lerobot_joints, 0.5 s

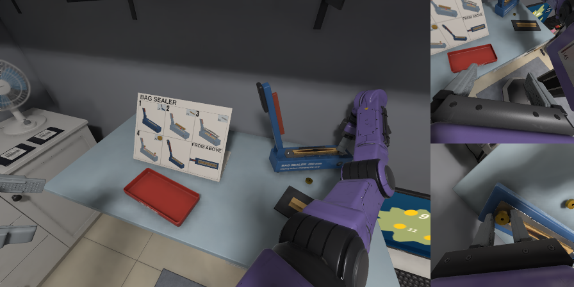R joints -29 73 -105 40 -2 131 61, 139 -850 940, 0 0 -100, -3 100 0, 33. L joints 116 48 82 98 129 83 -81, 449 47 1167, -22 -75 -62, -97 26 3, 94. Torso joints 723. Base. Camera 110 -60 1452, 54 -53 -65, -71 -71 0
{"right_j1.pos": -29.3, "right_j2.pos": 72.8, "right_j3.pos": -104.8, "right_j4.pos": 40.3, "right_j5.pos": -2.3, "right_j6.pos": 130.6, "right_j7.pos": 60.7, "right_grip.pos": 35, "left_j1.pos": 116.0, "left_j2.pos": 47.9, "left_j3.pos": 82.4, "left_j4.pos": 98.4, "left_j5.pos": 128.7, "left_j6.pos": 83.0, "left_j7.pos": -81.5, "left_grip.pos": 100, "t1.pos": 722.9, "forward.pos": 0.0, "left.pos": 0.0, "turn_left.pos": 0.0}

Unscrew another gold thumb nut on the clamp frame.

{"right_j1.pos": -18.7, "right_j2.pos": 72.1, "right_j3.pos": -107.1, "right_j4.pos": 39.8, "right_j5.pos": -13.3, "right_j6.pos": 133.6, "right_j7.pos": 126.0, "right_grip.pos": 35, "left_j1.pos": 116.0, "left_j2.pos": 47.9, "left_j3.pos": 82.4, "left_j4.pos": 98.4, "left_j5.pos": 128.7, "left_j6.pos": 82.9, "left_j7.pos": -81.5, "left_grip.pos": 100, "t1.pos": 723.2, "forward.pos": 0.0, "left.pos": 0.0, "turn_left.pos": 0.0}
